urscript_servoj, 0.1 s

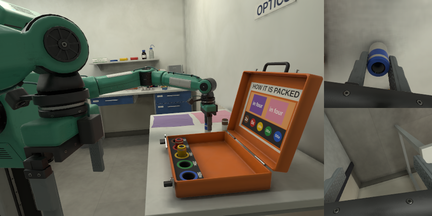R joints 116 70 -99 122 -74 98 -127, 451 -341 185, 0 0 -100, 0 100 0, 110. L joints 97 37 -105 69 99 -81 40, 730 308 45, 1 0 -100, -17 99 0, 31. Torso joints 512. Base. Camera 622 -571 360, -13 96 -23, 99 12 -7
servoj([2.0167, 1.2257, -1.7206, 2.1368, -1.2991, 1.7163, -2.2213]) # right
rq_move(0) # right
servoj([1.6924, 0.6491, -1.8390, 1.2057, 1.7244, -1.4158, 0.7011]) # left
rq_move(182) # left
set_torso([0.512])
set_base([0.000, 0.000, 0.0000])

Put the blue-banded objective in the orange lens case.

servoj([1.7053, 0.6490, -1.8418, 1.2080, 1.7313, -1.4240, 0.7021]) # left
rq_move(201) # left
